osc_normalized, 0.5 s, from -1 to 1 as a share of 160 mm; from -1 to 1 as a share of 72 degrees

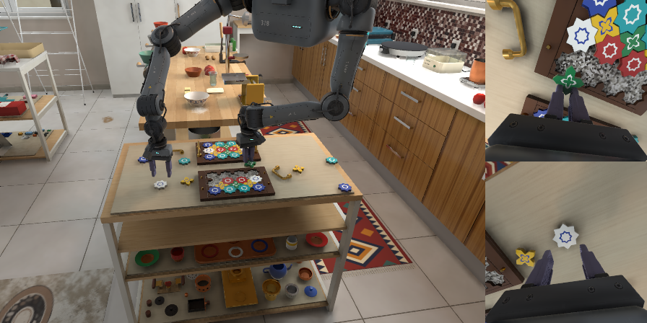R 496 -276 60, 0 0 -100, 54 -84 0, 52. L 205 -54 68, -1 0 -100, 85 -52 0, 15. Base. Camera 1217 621 785, -70 -49 -51, -58 81 2

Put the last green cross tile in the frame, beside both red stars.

[0.013, -0.018, -0.021, 0.000, 0.000, 0.000, -0.11, 0.474, -0.109, -0.061, 0.000, 0.000, -0.174, 0.78, 0.000, 0.000, 0.000]
